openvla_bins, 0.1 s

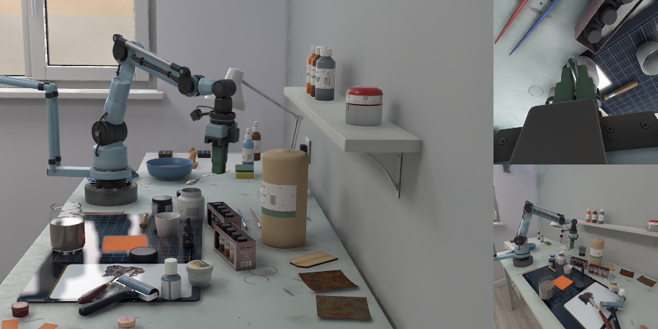R -74 11 1766, -8 97 24, -41 19 -89, 8. Camera 1315, 1 -98 -21

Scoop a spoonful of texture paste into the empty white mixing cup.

128 128 128 128 128 128 0
